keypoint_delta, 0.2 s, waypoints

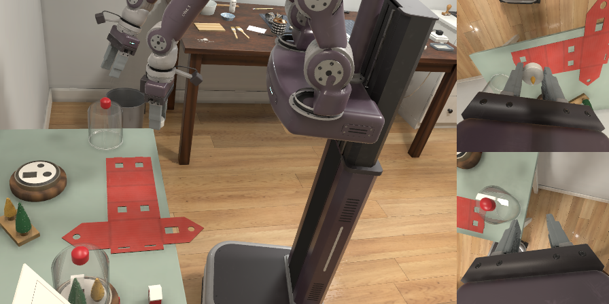R -268 617 1237, -33 91 -24, -59 0 81, 50. L -94 617 983, 0 100 -1, -16 -1 -99, 36. Base. Camera 800, 8 57 82, 99 -15 0

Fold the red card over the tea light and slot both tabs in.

R501499499 L501500499501500511498499491 B489551472
